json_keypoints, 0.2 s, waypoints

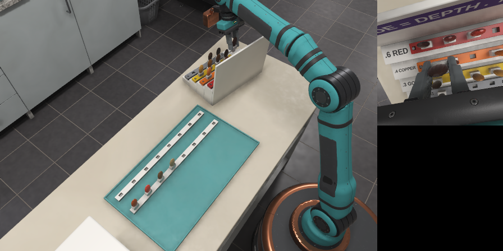R 777 -125 200, -34 2 -94, 6 100 1, 25. Base. Camera 150 753 1096, 42 -41 -81, -70 -72 0
{"arm": {"points": [817.8, -127.8, 313.0, 775.6, -147.3, 200.2, 778.1, -102.4, 200.4]}, "base": [0.0, 0.0, 0.000]}

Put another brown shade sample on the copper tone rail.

{"arm": {"points": [824.9, -157.8, 242.6, 783.7, -174.6, 129.7, 785.4, -137.6, 129.6]}, "base": [0.0, 0.2, 0.000]}
